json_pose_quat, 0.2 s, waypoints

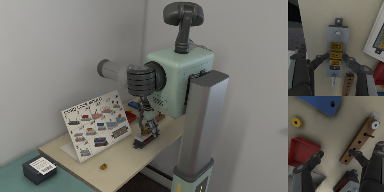R 479 -309 79, 0 -2 -100, -80 -60 1, 66, tips 0 -43 145, 23 101 131, 0 41 147, -23 102 130. L 302 -112 84, -3 0 -100, 99 10 -3, 34, tips 0 26 145, 23 -84 143, 0 -25 147, -23 -79 144. Base. Camera -600 1012 1018, 58 -69 -44, -74 -67 8
{"right": {"position": [0.479, -0.309, 0.079], "rotation": [0.009, 0.895, -0.447, 0.004], "gripper": 0.066, "thumb": [0.000, -0.043, 0.145], "index": [0.023, 0.101, 0.131], "middle": [0.000, 0.041, 0.147], "ring": [-0.023, 0.102, 0.130]}, "left": {"position": [0.302, -0.112, 0.084], "rotation": [0.009, -0.669, -0.743, 0.011], "gripper": 0.034, "thumb": [0.000, 0.026, 0.145], "index": [0.023, -0.084, 0.143], "middle": [0.000, -0.025, 0.147], "ring": [-0.023, -0.079, 0.144]}, "base": [0.000, 0.000, 0.000]}

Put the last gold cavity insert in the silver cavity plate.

{"right": {"position": [0.520, -0.336, 0.073], "rotation": [0.013, 0.949, -0.316, 0.007], "index": [0.023, 0.103, 0.129], "ring": [-0.023, 0.103, 0.129]}, "left": {"position": [0.302, -0.111, 0.087], "gripper": 0.042, "thumb": [0.000, 0.031, 0.145], "index": [0.023, -0.095, 0.136], "middle": [0.000, -0.029, 0.147], "ring": [-0.023, -0.093, 0.137]}}
